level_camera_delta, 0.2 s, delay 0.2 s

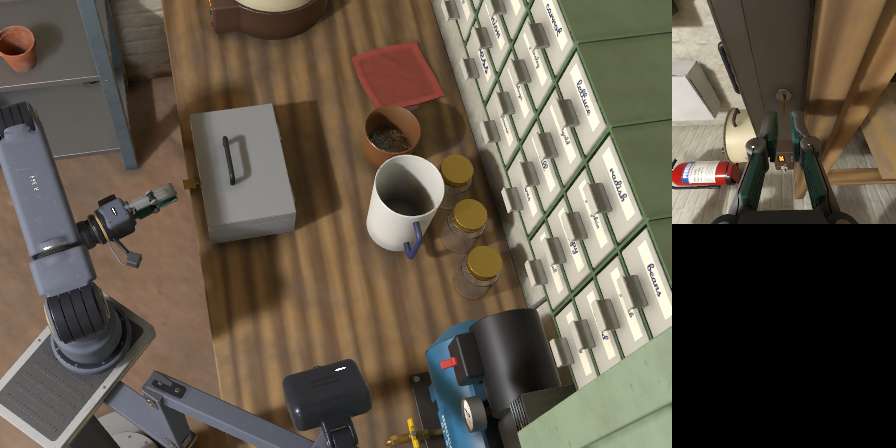R -203 1483 750, 84 0 54, 0 100 0, 13. Camera 2393, 8 90 43, 100 -9 0

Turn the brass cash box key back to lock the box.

R522500513500500500500
